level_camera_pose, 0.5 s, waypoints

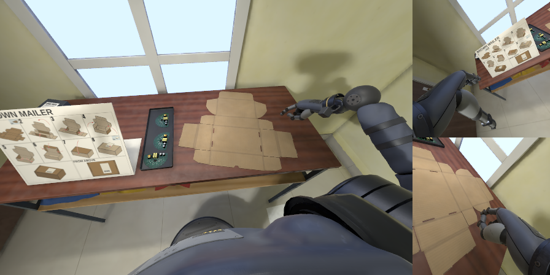R 385 463 419, 0 100 0, -45 0 89, 0, tips 33 78 94, 29 110 122, 5 40 64, -10 37 58, -22 37 54. L -603 174 -101, 0 100 0, 28 0 -96, 96, tips 15 12 123, 21 -106 124, 4 -106 125, -13 -107 122, -28 -104 102. Base. Head -16 54. Camera 1407, 0 81 59, 100 0 0
R596616355500600500455500589000t500500500i500500500m500500500r500500500l500500500 L349543225500600500528500404096t500500500i500500500m500500500r500500500l500500500 B500500500 E500500

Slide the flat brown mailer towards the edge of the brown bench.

R597617355500600500455500589000l501500500 L358548234500600498524498403096
